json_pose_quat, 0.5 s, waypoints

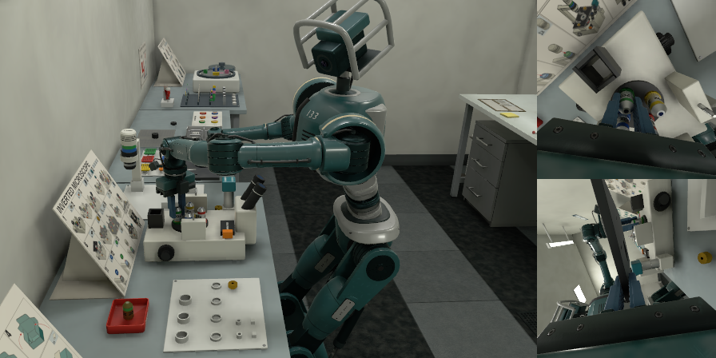R 400 -316 181, 2 100 -1, 1 -1 -100, 10. L 506 -7 116, -1 0 -100, -77 -64 0, 23. Base. Camera 367 1456 847, -8 -92 -39, -100 8 3
{"right": {"position": [0.400, -0.316, 0.181], "rotation": [0.703, -0.711, 0.006, -0.010], "gripper": 0.010}, "left": {"position": [0.506, -0.007, 0.116], "rotation": [0.001, 0.906, -0.423, -0.002], "gripper": 0.023}, "base": [0.000, 0.000, 0.000]}

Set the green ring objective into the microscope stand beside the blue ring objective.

{"right": {"position": [0.400, -0.315, 0.184], "rotation": [0.713, -0.701, 0.001, -0.016], "gripper": 0.000}, "left": {"position": [0.506, -0.004, 0.115], "rotation": [0.003, 0.552, -0.834, -0.002], "gripper": 0.014}}
